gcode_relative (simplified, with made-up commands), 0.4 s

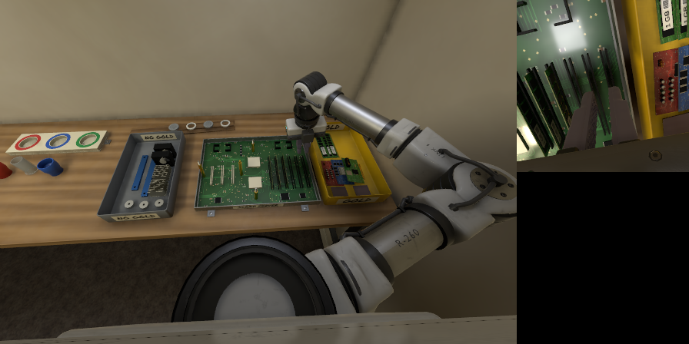R 691 -171 910, 1 -10 -99, 2 -99 10, 14. Base. Head -2 54. Camera 243 -3 1413, 58 -2 -81, -4 -100 0

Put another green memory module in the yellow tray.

G91 G1 X-29.5 Y45.4 Z-11.8 A4.6 B0.2 C0.1 S14.3
